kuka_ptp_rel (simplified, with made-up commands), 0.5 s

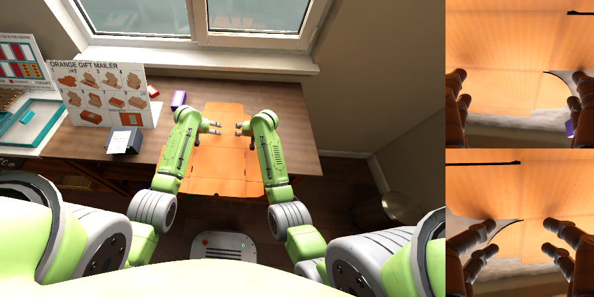R joints -13 -9 50 68 29 -93 -51, 605 -71 29, 49 13 -86, -7 99 11, 58, tips 19 -37 147, 18 37 147, -18 37 147, -18 -37 147. L joints -6 -24 82 40 25 -80 -63, 604 134 30, 49 -9 -87, 4 100 -7, 126, tips 18 73 147, 18 -74 147, -18 -74 147, -18 74 147. Torso joints 728. Base. Head 4 59. Camera 100 6 699, 51 4 -86, 8 -100 0

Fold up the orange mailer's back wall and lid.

R: PTP_REL {A1 9.27, A2 4.38, A3 3.68, A4 -4.87, A5 17.22, A6 -10.53, A7 -5.43}
R: GRIP(20.8)
R: SET_thumb({thumb_x -0.1, thumb_y 11.8, thumb_z -1.5})
R: SET_index({index_x 0.0, index_y -13.1, index_z -2.0})
R: SET_middle({middle_x 0.0, middle_y -13.1, middle_z -2.0})
R: SET_ring({ring_x 0.0, ring_y 13.1, ring_z -2.0})
L: PTP_REL {A1 -7.90, A2 -5.31, A3 2.21, A4 9.89, A5 6.05, A6 -24.33, A7 21.26}
SET_torso({t1 -1.6})
